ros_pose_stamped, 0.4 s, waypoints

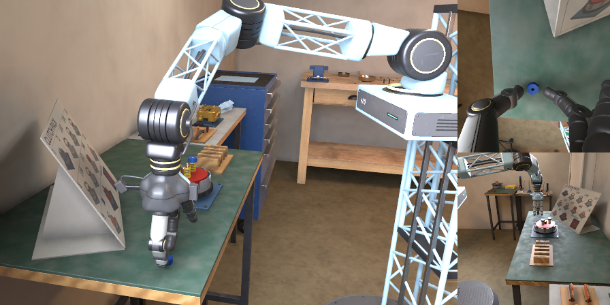R 728 377 883, 0 -3 -100, -20 -98 3, 37, tips 0 -32 175, 30 124 157, 0 29 178, -30 125 157. Base. Camera 664 1191 1353, -7 -95 -30, -100 6 3
pose: {position: {x: 0.7279, y: 0.3770, z: 0.8826}, orientation: {x: 0.995, y: -0.100, z: 0.003, w: 0.013}}
gripper: {position: 0.0373}
thumb: {thumb_x: 0.0000, thumb_y: -0.0316, thumb_z: 0.1753}
index: {index_x: 0.0303, index_y: 0.1244, index_z: 0.1572}
middle: {middle_x: 0.0000, middle_y: 0.0289, middle_z: 0.1779}
ring: {ring_x: -0.0303, ring_y: 0.1247, ring_z: 0.1570}
base: {forward: 0.0000, left: 0.0000, turn_left: 0.000}

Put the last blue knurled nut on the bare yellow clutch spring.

pose: {position: {x: 0.7274, y: 0.3773, z: 0.8697}, orientation: {x: 0.995, y: -0.101, z: 0.003, w: 0.013}}
gripper: {position: 0.0371}
thumb: {thumb_x: 0.0000, thumb_y: -0.0315, thumb_z: 0.1754}
index: {index_x: 0.0303, index_y: 0.1246, index_z: 0.1571}
ring: {ring_x: -0.0303, ring_y: 0.1241, ring_z: 0.1579}
